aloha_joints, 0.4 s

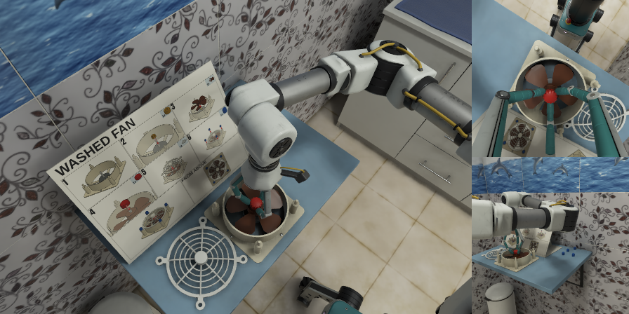R joints 83 32 -76 101 -97 100 166, 482 -43 63, 0 0 -100, 14 99 0, 25, tips 0 -19 199, 16 9 200, -17 10 199. Torso joints 312. Base. Camera 347 270 829, 28 -44 -85, -83 -56 2
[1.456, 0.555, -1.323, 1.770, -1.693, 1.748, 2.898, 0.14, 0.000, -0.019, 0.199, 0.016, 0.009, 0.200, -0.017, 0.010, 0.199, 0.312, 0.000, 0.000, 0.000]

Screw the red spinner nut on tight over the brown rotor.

[1.477, 0.556, -1.350, 1.769, -1.681, 1.734, 2.090, 0.18, 0.000, -0.022, 0.199, 0.018, 0.010, 0.200, -0.020, 0.012, 0.199, 0.312, 0.000, 0.000, 0.000]
